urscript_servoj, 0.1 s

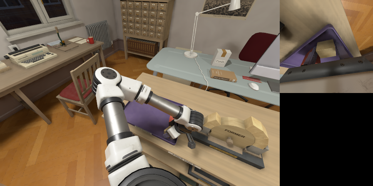R joints -43 103 108 136 106 85 33, 593 -58 26, 21 27 -94, -79 62 0, 59. Torso joints 622. Base. Camera 250 22 619, 70 19 -68, 26 -97 0
servoj([-0.7492, 1.7999, 1.8897, 2.3783, 1.8473, 1.4756, 0.5781])
rq_move(119)
set_torso([0.622])
set_base([0.000, 0.000, 0.0000])

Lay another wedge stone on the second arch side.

servoj([-0.7495, 1.7978, 1.8947, 2.3792, 1.8530, 1.4736, 0.5755])
set_base([0.000, 0.000, -0.0001])
